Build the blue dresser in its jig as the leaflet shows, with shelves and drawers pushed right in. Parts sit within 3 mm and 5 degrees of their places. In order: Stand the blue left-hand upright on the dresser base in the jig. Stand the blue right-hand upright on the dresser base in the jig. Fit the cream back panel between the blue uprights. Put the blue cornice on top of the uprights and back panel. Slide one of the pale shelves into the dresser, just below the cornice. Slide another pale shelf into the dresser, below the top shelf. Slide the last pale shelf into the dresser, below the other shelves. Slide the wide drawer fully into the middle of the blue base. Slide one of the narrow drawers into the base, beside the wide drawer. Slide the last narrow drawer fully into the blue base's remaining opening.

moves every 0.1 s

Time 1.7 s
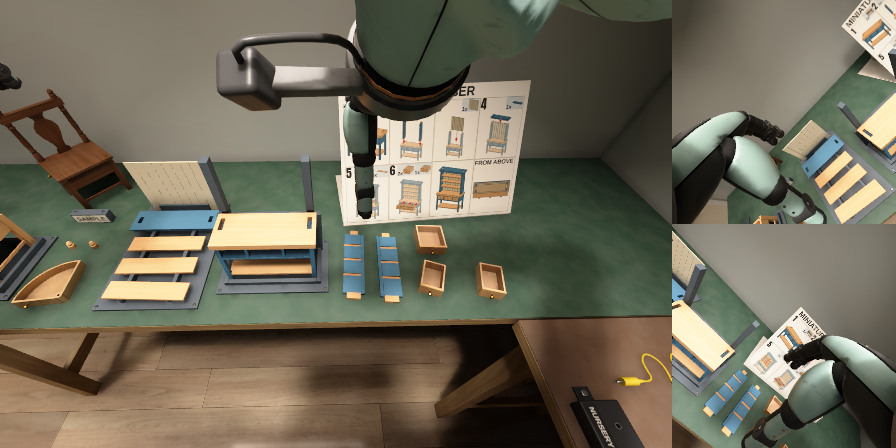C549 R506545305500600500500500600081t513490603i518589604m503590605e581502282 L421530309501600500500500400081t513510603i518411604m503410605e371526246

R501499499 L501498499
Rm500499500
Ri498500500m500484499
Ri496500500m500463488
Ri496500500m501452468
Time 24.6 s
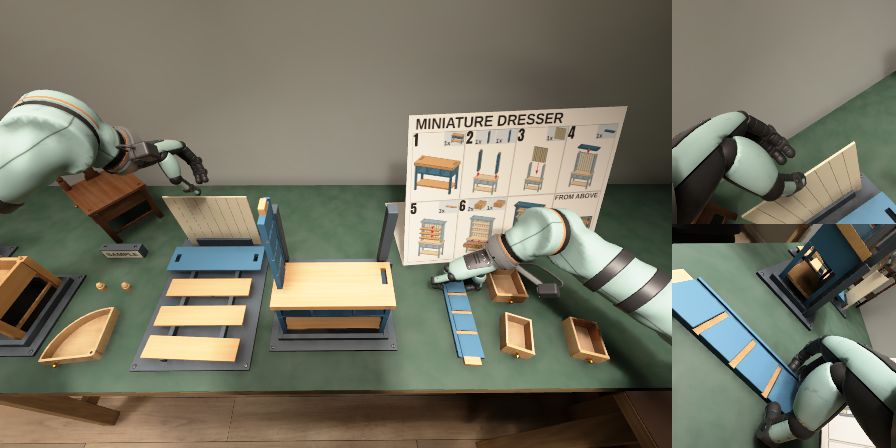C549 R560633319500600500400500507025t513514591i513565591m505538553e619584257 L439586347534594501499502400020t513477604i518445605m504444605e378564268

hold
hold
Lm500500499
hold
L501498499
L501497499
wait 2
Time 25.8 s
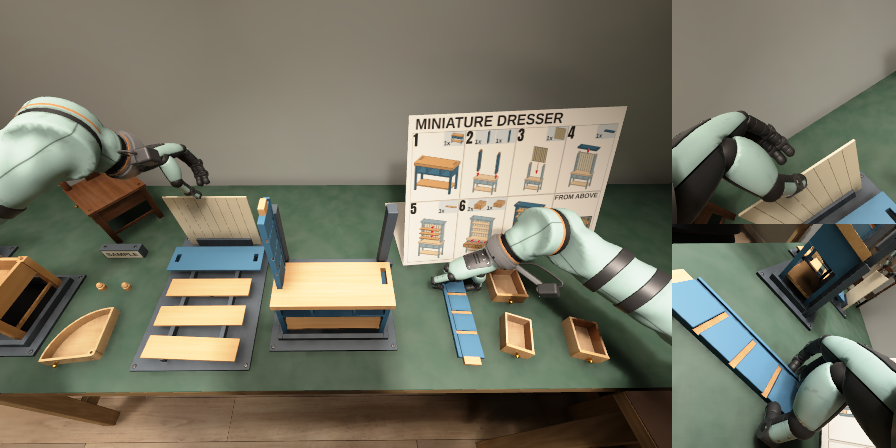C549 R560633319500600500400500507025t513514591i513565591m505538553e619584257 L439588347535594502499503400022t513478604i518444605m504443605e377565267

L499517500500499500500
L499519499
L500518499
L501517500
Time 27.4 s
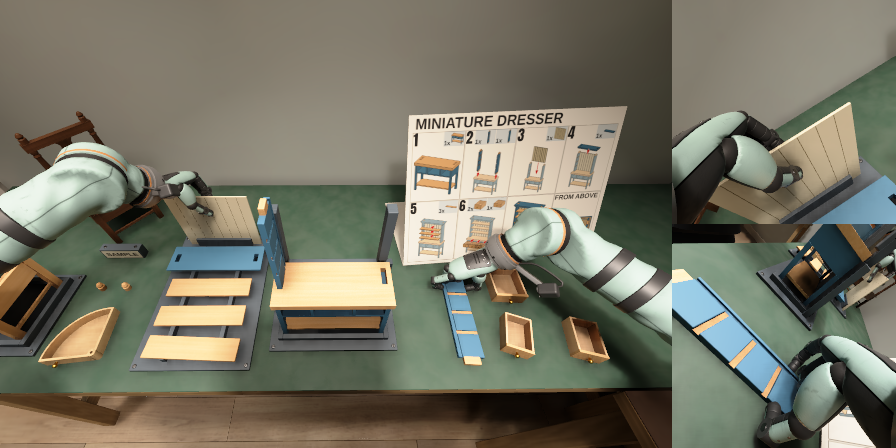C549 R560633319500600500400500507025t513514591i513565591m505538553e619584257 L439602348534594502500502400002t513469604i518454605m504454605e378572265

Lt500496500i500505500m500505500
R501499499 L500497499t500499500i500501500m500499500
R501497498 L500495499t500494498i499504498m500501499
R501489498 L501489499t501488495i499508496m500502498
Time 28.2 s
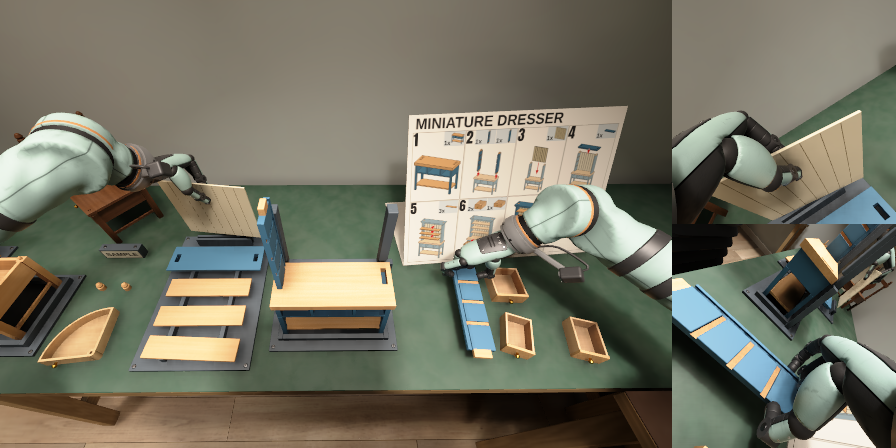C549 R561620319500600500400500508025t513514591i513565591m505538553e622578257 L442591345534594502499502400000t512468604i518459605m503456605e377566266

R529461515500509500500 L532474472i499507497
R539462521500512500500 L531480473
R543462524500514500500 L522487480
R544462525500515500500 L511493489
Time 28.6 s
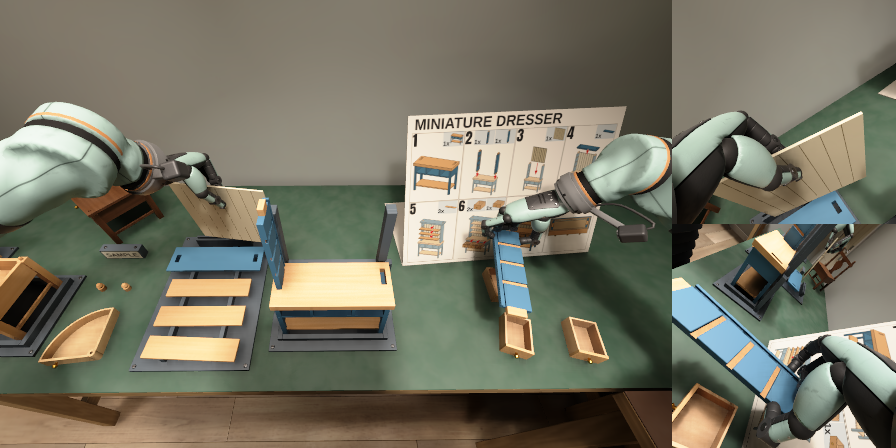C549 R579602329500600500404500528025t513514591i513565591m505538553e624569257 L454582334534594502499502400000t512469605i518459605m503456605e378561270

R544462525500515500500 L503497495
R544462524500515500500
R542463524500514499500
R534470519500512499500
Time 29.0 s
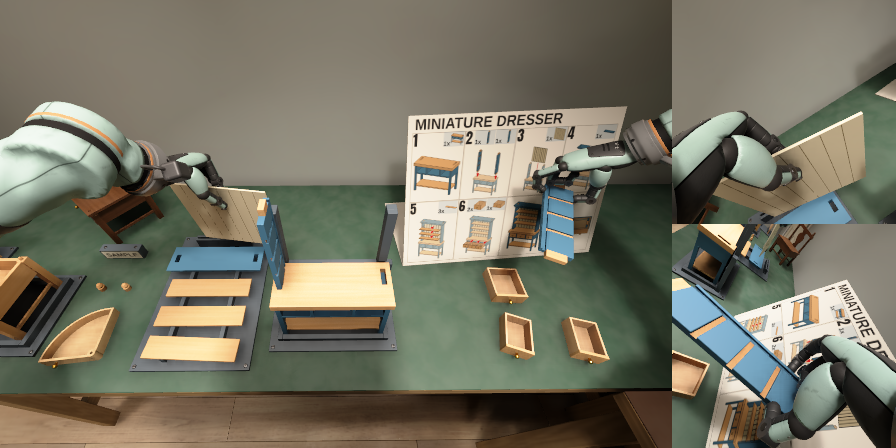C549 R598586340499600500412500548025t513514591i513565591m505538553e625559260 L455582333534594502499502400000t512469605i518459605m503456605e378561270

R523480512501508499500 Lt503483493i499506497m501505497
R513489506501504499500
hold
hold
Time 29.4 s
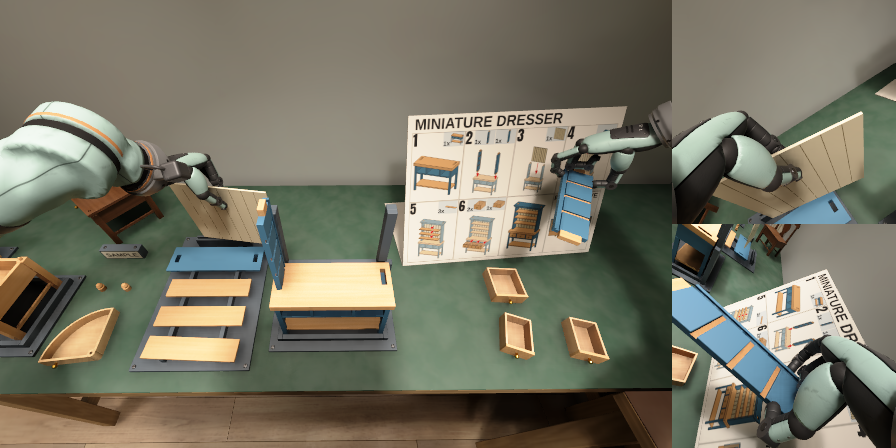C549 R603582342500600500415500553025t513514591i513565591m505538553e624556261 L454582333534594502499502400000t512469605i517459605m504456605e378561270

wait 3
R499499499
hold
Lt504482493
hold
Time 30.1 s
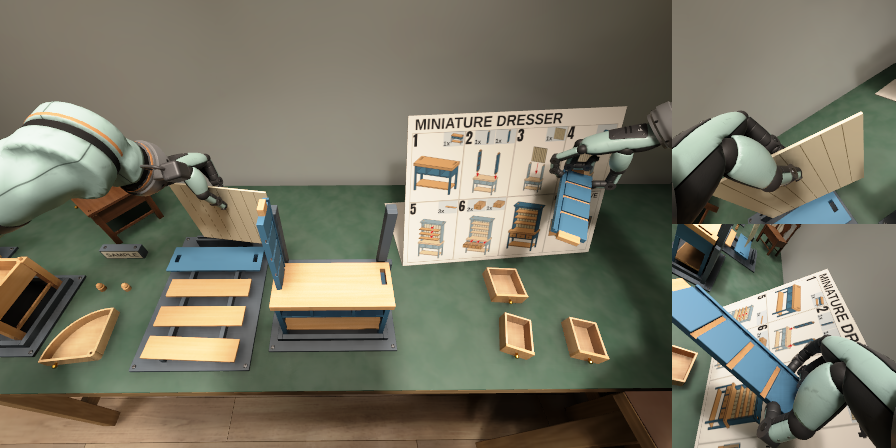C549 R603582342500600500415500553025t513514591i513565591m505538553e624556261 L454582333534594502499502400000t512469605i517459605m504456605e378561270

hold
L496497500500501501500
L494495501501502502500
L493495501501502502500
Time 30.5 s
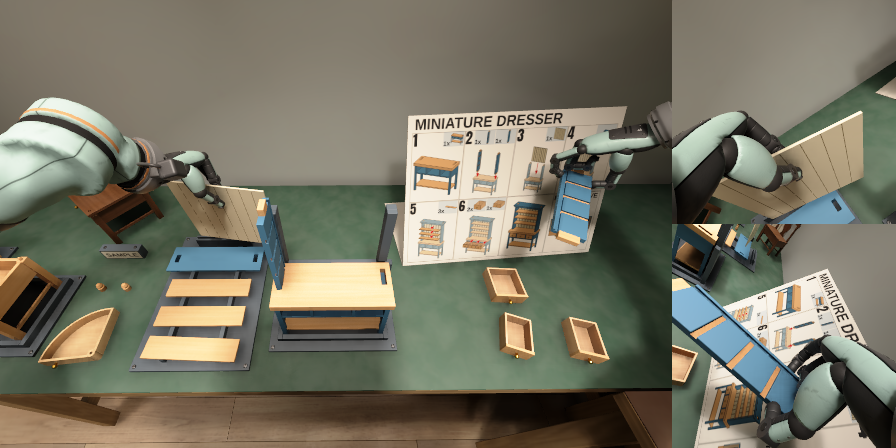C549 R603582342500600500415500553025t513514591i513565591m505538553e624556261 L453581334533594501497502400000t512469605i517459605m504456604e378560269

L493495501500502502500
hold
hold
hold
hold
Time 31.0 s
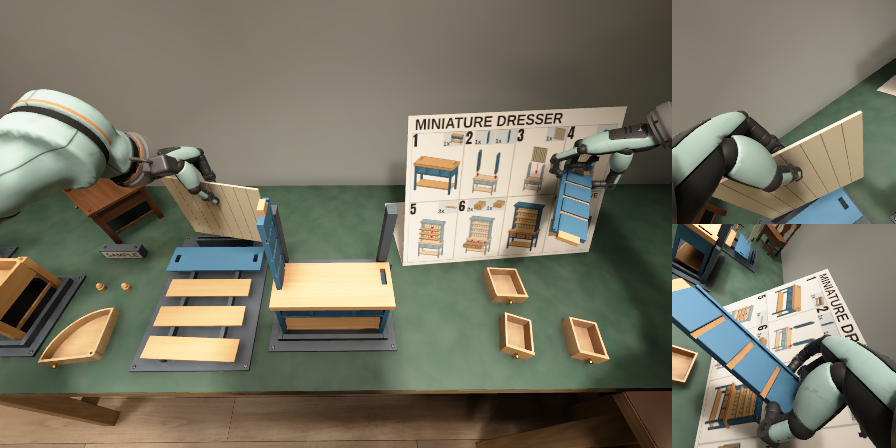C549 R603582342500600500415500553025t513514591i513565591m505538553e624556261 L452580334531595501496502400000t512469605i517459605m504456604e377559269

Re501488499
Re502480498
Re501480498
Re499481501
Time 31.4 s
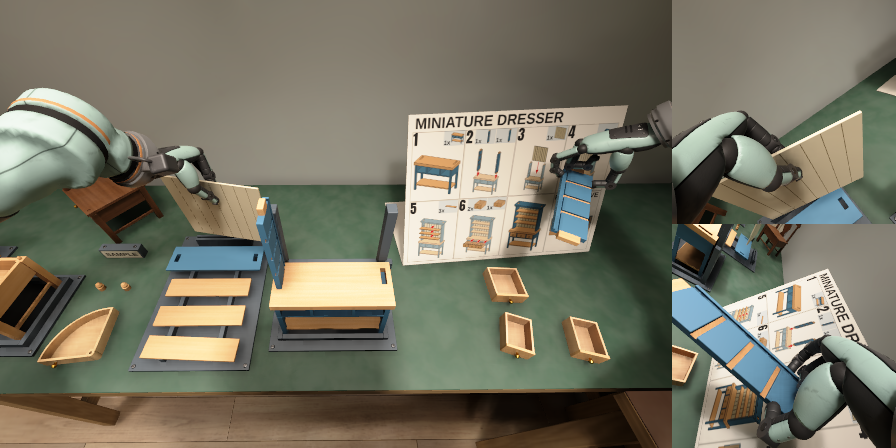C549 R603582342500600500415500553025t513514591i513565591m505538553e625548260 L452580334531595501496502400000t513469605i517459605m504456604e377559269

Re498481500 Le501505501
Re498481502
Re498487501
hold
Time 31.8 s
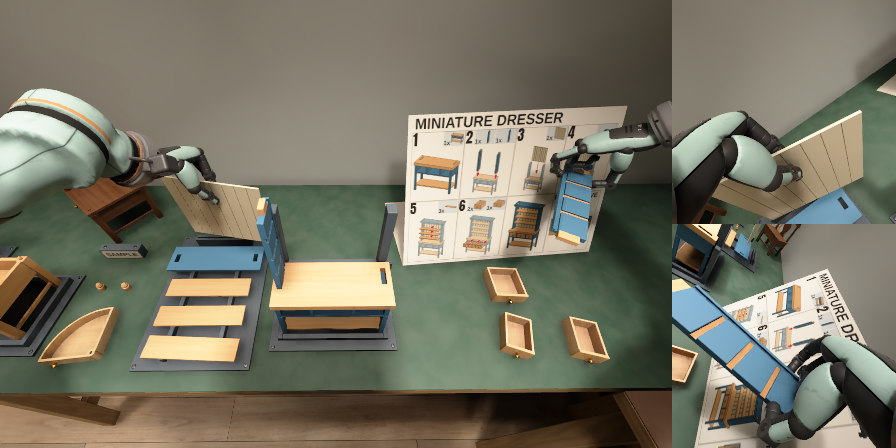C549 R603582342500600500415500553025t513514591i513565591m505538553e625540259 L452580334531595501496502400000t513469605i517459605m504457604e378560269

Lt505482493i500505497
hold
hold
hold
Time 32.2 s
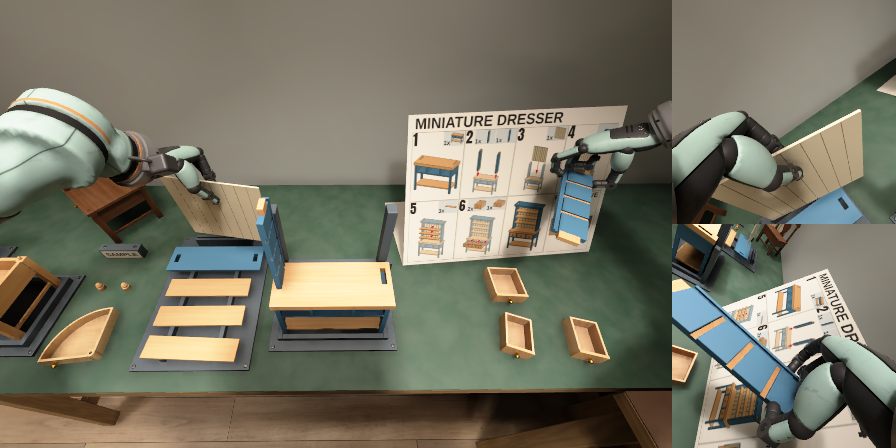C549 R603582342500600500415500553025t513514591i513565591m505538553e625540259 L452580334531595501496502400000t513469605i518459605m504457604e378560269

B498501500
B490504500
B478509500
B466513500
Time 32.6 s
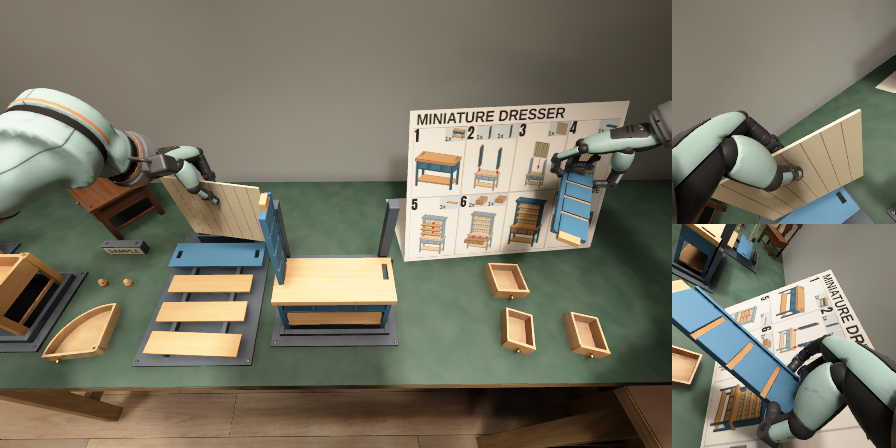C550 R603583341500600500415500553025t513514591i513565591m505538553e624539256 L451580333531595500496502400000t513469605i518459605m504457604e376559266

B456517500
B448520500
B445522500
B445522500
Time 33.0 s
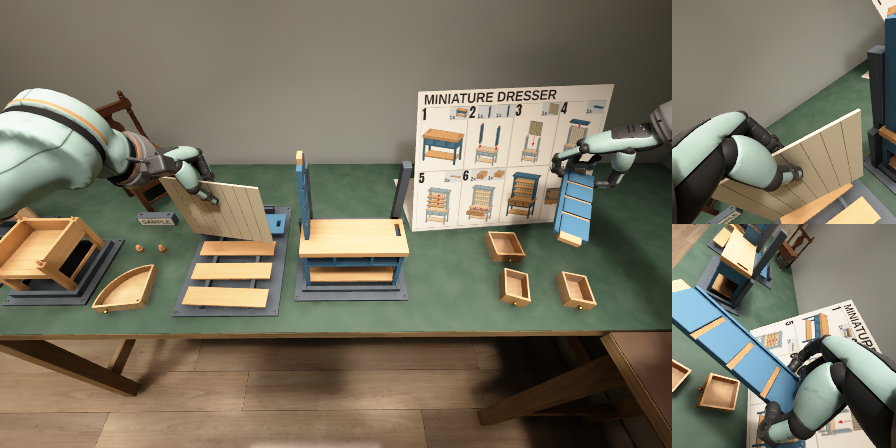C549 R603582342500600501415500553025t513514591i513565591m505538553e625540259 L451580334531595501496503400000t513469605i518459605m504457604e377560269

B448520500
B454517500
B463514500
B474510500
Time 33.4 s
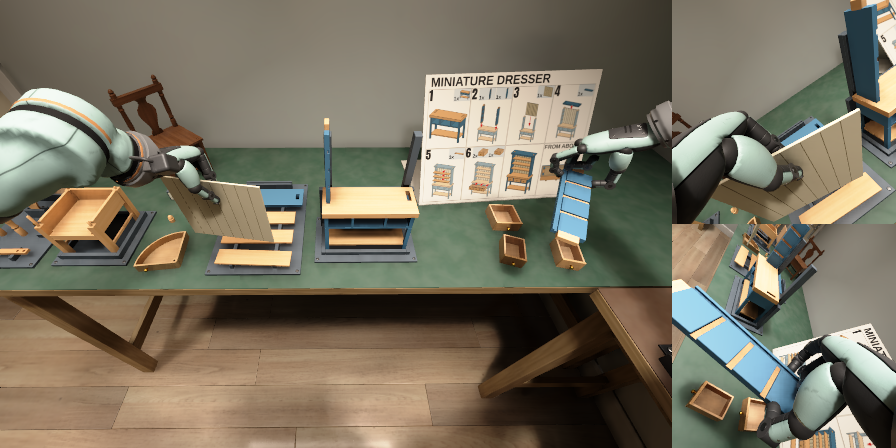C549 R603582343500600501415500553025t513514591i513565591m505538553e625541261 L452580335531595501496503400000t513469605i518459605m504457604e378560271

B486506500
hold
hold
hold
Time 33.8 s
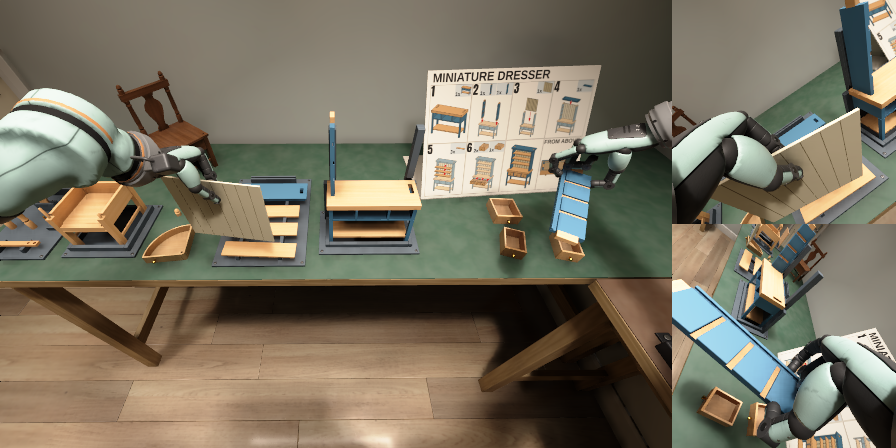C549 R603583343500600500415500553025t513514591i513565591m505538553e624540260 L452581335531595501496502400000t513468605i518459605m504457604e378560269

hold
hold
hold
hold
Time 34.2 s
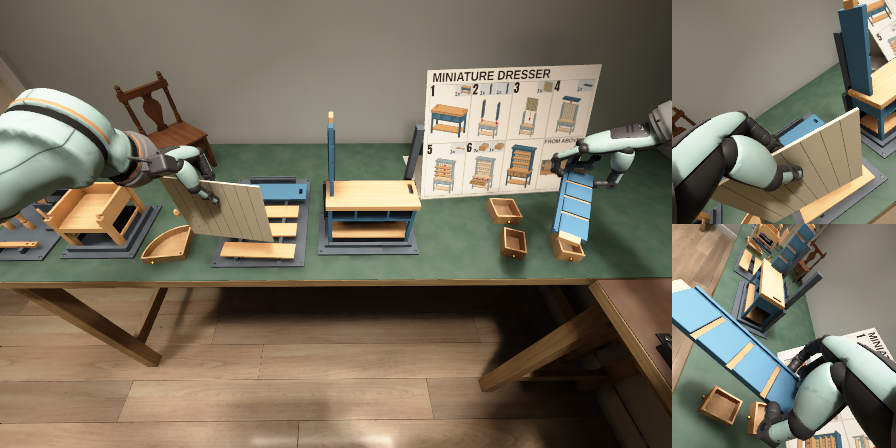C549 R603582342500600501415500553025t513514591i513565591m505538553e625540259 L452580334531595501496503400000t514468605i518459605m504457604e378560269

hold
hold
R498498498
R492495497497499504500
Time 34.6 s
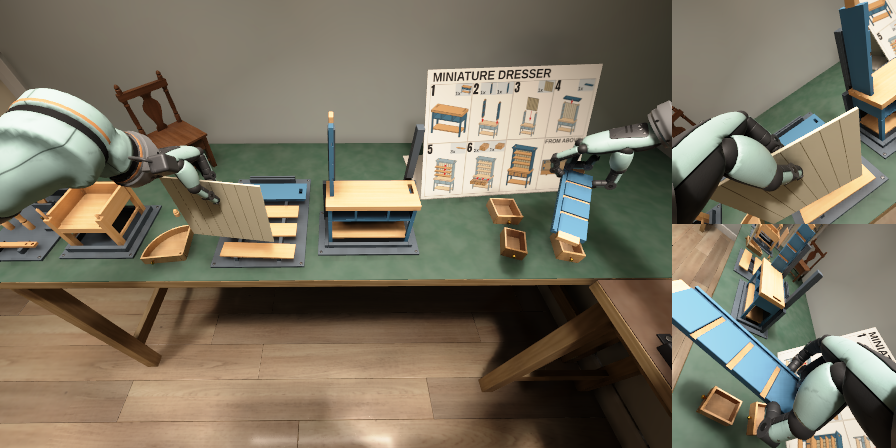C549 R603582342500600500415500553025t513514591i513565591m505538553e625540259 L452580334531595501496502400000t514468605i518458605m504457604e378560269

R484493497494497508500
R472491497489495514500
R462489496484493521500
R460486495482492524500
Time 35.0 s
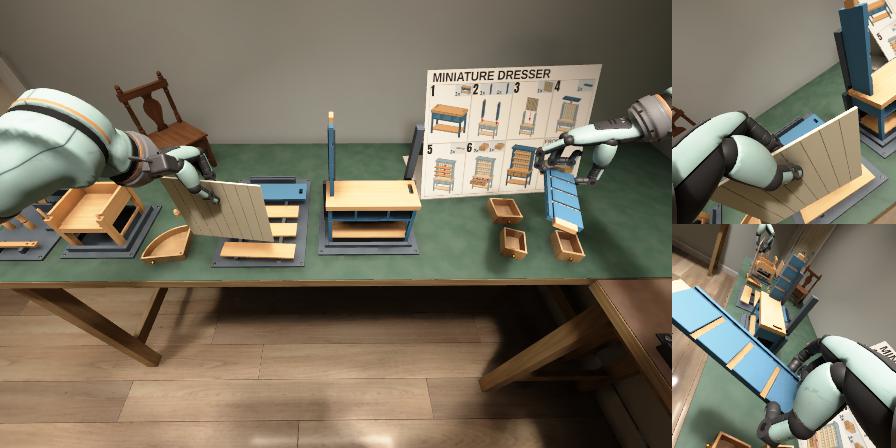C549 R591579341479596483412489547025t513514591i513565591m505538553e621543267 L452580334531595501496502400000t514468605i518458605m504457604e378560269

R463484494481492526500
R468484493481492526500
R473485492481493526500
R477485491481494527500
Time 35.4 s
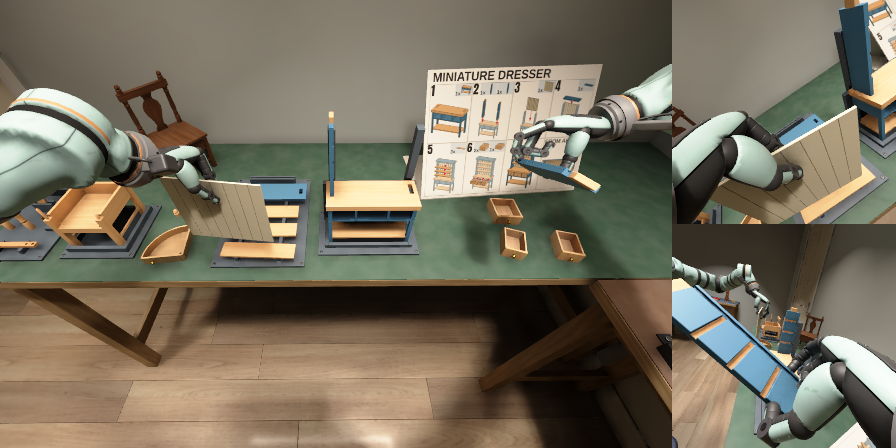C549 R576572337448572454416467543025t513514591i513565591m505538553e613549277 L452580334531595501496502400000t514468605i518458605m504457604e378560269

R479485491480494527500
R481485492480495527500
R483486492480495527500
R486486491481496527500
